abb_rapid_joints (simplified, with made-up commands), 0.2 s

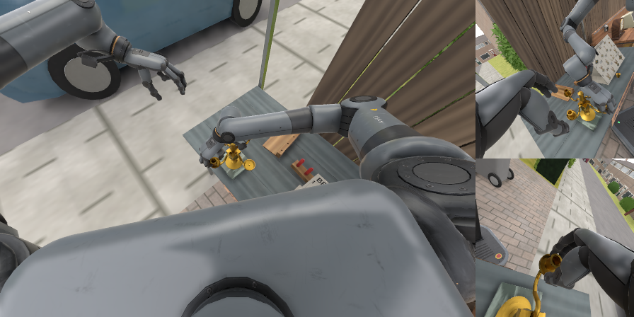R joints 50 41 -79 109 77 -49 -37, 394 34 206, 1 -5 -100, -30 95 -5, 34, tips 17 22 124, 26 72 124, 6 72 125, -13 41 66. L joints 74 63 -69 85 140 -72 -59, 554 128 446, -26 -19 -95, 0 98 -20, 67, tips 17 -5 124, 27 -88 125, 6 -88 125, -13 -41 67. Torso joints 842. Base. Head -11 66. Camera 109 -12 834, 40 -8 -91, -19 -98 0
T_ROB_R: MoveAbsJ [50.0,41.0,-79.3,109.2,76.8,-48.8,-37.1], v10, fine, tool0;
T_ROB_R: g_MoveTo 33.6;
T_ROB_R: Set_thumb [16.8,21.6,123.7];
T_ROB_R: Set_index [25.8,71.7,124.3];
T_ROB_R: Set_middle [5.6,71.7,124.7];
T_ROB_R: Set_ring [-13.2,40.7,66.1];
T_ROB_L: MoveAbsJ [73.7,63.0,-69.0,84.9,140.4,-72.1,-58.8], v10, fine, tool0;
T_ROB_L: g_MoveTo 67.1;
T_ROB_L: Set_thumb [16.8,-4.6,123.7];
T_ROB_L: Set_index [27.3,-88.2,125.0];
T_ROB_L: Set_middle [5.6,-88.3,124.7];
T_ROB_L: Set_ring [-13.1,-40.5,66.7];
Set_torso [842.4];
Set_base [0.0,0.0,0.0];
Set_head [-11.1,66.0];

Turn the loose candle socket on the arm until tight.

T_ROB_R: MoveAbsJ [56.3,33.2,-78.6,97.7,96.2,-63.7,-70.3], v300, fine, tool0;
T_ROB_R: g_MoveTo 33.1;
T_ROB_R: Set_thumb [16.7,21.7,123.7];
T_ROB_R: Set_index [25.3,71.3,124.2];
T_ROB_R: Set_middle [5.6,72.0,125.1];
T_ROB_R: Set_ring [-13.2,39.9,66.5];
T_ROB_L: MoveAbsJ [73.7,63.0,-69.0,84.9,140.5,-72.2,-58.8], v10, fine, tool0;
T_ROB_L: g_MoveTo 67.4;
T_ROB_L: Set_thumb [17.1,-4.6,123.8];
T_ROB_L: Set_index [27.0,-88.4,125.0];
T_ROB_L: Set_middle [5.6,-88.1,124.7];
T_ROB_L: Set_ring [-13.2,-40.5,66.8];
